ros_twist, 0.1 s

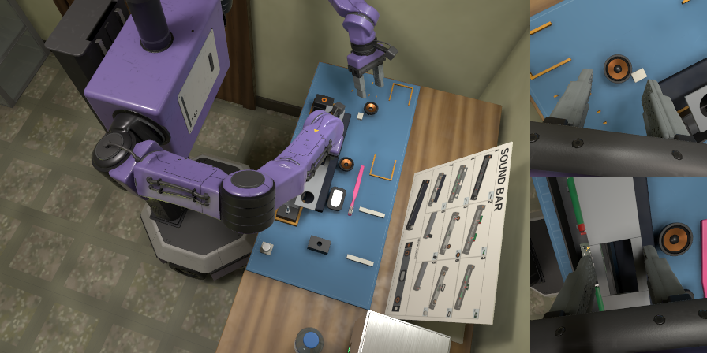R 423 57 82, 0 27 -96, 100 0 0, 54. L 502 290 102, 35 -26 -90, -60 -80 0, 56. Base. Camera 486 -544 1160, -16 40 -90, 95 31 -2

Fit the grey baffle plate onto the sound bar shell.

right_twist: {linear: {x: -0.091, y: 0.002, z: -0.039}, angular: {x: 0.04, y: -0.20, z: 0.04}}
right_gripper: {position: 0.044}
left_twist: {linear: {x: 0.000, y: 0.000, z: 0.000}, angular: {x: 0.00, y: 0.00, z: 0.00}}
left_gripper: {position: 0.056}
cmd_vel: {linear: {x: 0.000, y: 0.000}, angular: {z: 0.00}}
